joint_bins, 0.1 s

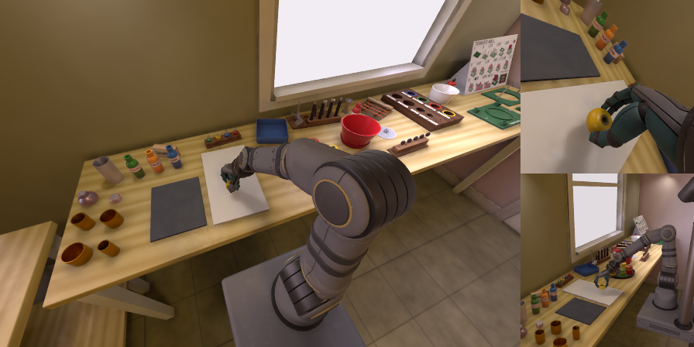R joints -92 -7 -87 130 20 16 -37, 446 71 67, 1 0 -100, 92 40 1, 39, tips 13 13 104, 20 64 106, 5 64 105. Torso joints 494. Base. Camera 12 131 613, 61 -24 -76, -36 -93 0

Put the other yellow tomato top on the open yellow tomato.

134 128 123 124 125 131 131 76 128 128 128 128 128 128 128 128 128 128 128 128 128
